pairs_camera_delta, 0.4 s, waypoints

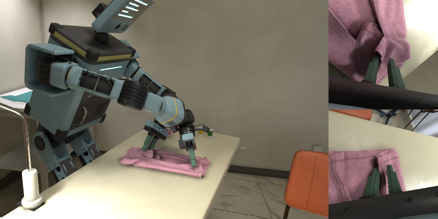R 125 229 1125, 17 90 -39, -18 -36 -91, 16. L -79 179 1209, -46 87 -17, -61 -45 -65, 20. Base. Camera 1303, 5 -96 -27

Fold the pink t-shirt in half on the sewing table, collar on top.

R: position x=+2 y=-2 z=+5 rotation rx=+1.9 ry=+0.3 rz=-0.6 grip=+4 | L: position x=+4 y=-1 z=+4 rotation rx=+0.8 ry=+0.5 rz=-1.5 grip=+1
